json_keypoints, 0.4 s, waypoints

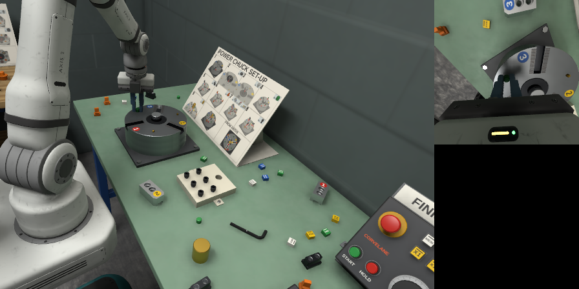R 401 280 968, 0 0 -100, 85 -52 0, 13. Base. Camera 29 -556 1474, 55 60 -58, 79 -61 12
{"arm": {"points": [400.7, 280.3, 1088.1, 386.9, 289.0, 968.1, 414.9, 271.9, 968.1]}, "base": [0.0, 0.0, 0.000]}

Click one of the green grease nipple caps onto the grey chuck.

{"arm": {"points": [400.2, 280.3, 1078.3, 391.9, 285.7, 958.3, 408.9, 275.3, 958.3]}, "base": [-0.1, 0.0, 0.000]}
